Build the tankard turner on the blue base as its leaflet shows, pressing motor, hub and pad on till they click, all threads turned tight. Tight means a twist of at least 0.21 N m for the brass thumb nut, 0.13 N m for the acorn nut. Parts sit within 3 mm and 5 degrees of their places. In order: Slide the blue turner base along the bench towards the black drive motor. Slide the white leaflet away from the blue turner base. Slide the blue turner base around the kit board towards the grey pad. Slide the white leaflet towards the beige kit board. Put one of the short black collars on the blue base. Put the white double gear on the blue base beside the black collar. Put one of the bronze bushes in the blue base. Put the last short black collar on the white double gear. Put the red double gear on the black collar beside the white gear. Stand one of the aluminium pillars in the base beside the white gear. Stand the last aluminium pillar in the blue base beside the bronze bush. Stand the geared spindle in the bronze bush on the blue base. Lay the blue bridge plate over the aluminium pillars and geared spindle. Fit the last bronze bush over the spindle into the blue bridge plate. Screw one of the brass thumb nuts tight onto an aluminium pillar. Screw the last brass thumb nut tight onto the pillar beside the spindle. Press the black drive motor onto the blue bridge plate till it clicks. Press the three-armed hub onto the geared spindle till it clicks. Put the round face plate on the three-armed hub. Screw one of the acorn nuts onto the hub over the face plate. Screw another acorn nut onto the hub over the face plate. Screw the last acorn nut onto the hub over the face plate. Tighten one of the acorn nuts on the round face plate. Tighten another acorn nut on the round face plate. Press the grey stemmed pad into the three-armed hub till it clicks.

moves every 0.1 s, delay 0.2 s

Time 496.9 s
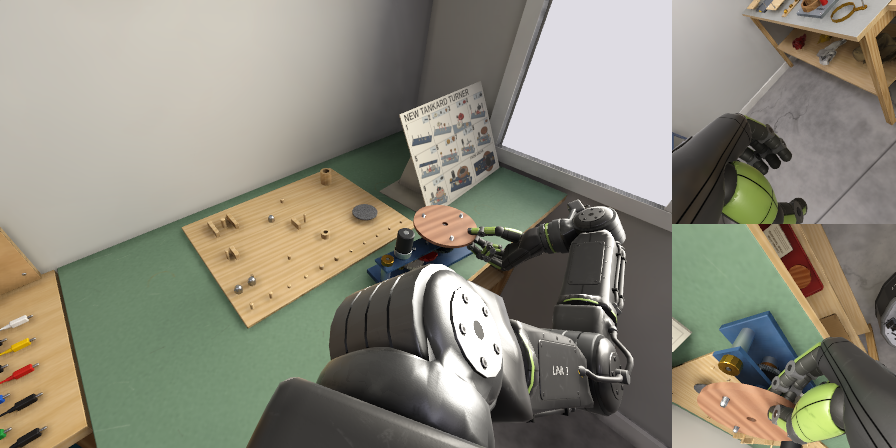C540 R576626387414503552498600491001t515537624i525552626m507554625r490540561l479540555e575604301 L408580120500600500590500543041t515481624i521425625m504425625r487425621l472424609e479582104 E430540

Rt501506498i499497499m500497499
Rt500499500i500502500m500501500
Rt500497500i500504500m500504500
Rt500495500i501509500m500507500
Rt500491500i500513500m499511500r500500502l500500502
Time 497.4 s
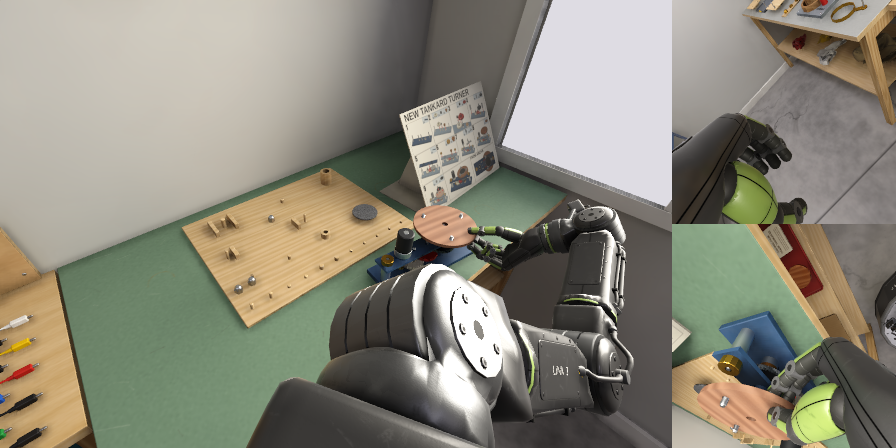C540 R576626387414503552498600491005t515534625i526554626m507555625r490540561l479540555e575604301 L408580120500600500590500543041t515481624i521425625m504425625r487425621l472424609e479582104 E430540

Rt500492499i499509500m499508500
Rt500497500i498505500r500500503
Rt500501500l500500502
Ri499500500r500500502
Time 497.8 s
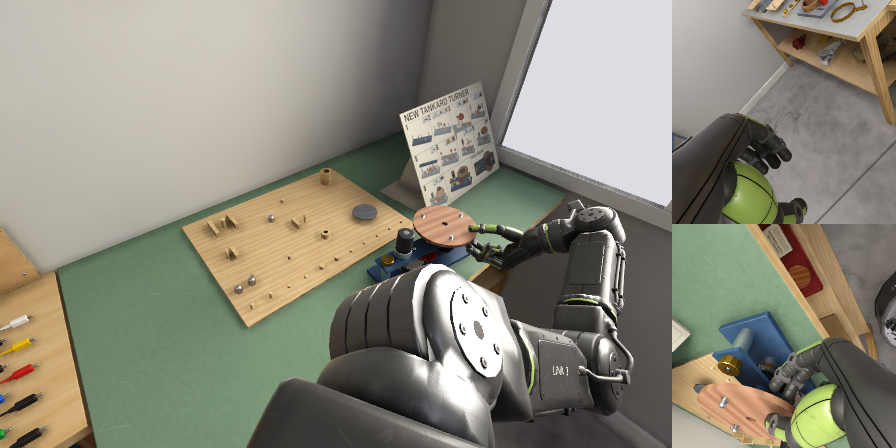C540 R576626387414503552498600491024t515526624i525565626m506565625r490540563l479540557e575604301 L408579120500600500590501543041t515481624i521425625m504425625r487425621l472424609e479582104 E430540

Rr500500502
Rl500499501
R500499500
R504499497
R509499494
